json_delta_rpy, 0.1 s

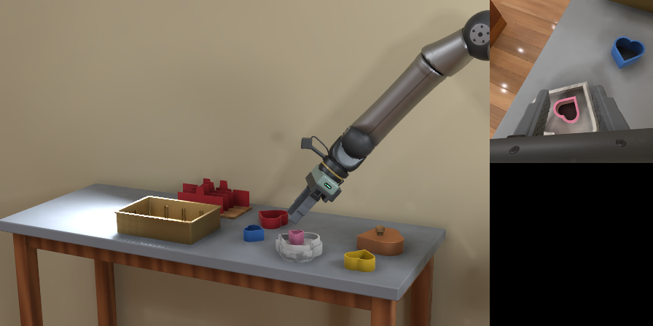R 699 -19 93, 57 31 -76, 48 -88 0, 49. Camera 31 1522 615, 45 -86 -23, -89 -45 -1

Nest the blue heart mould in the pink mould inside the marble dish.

{"arm": {"position": {"x": 5.5, "y": -1.3, "z": 2.6}, "rotation": {"roll": 0.5, "pitch": -0.6, "yaw": -3.8}}}
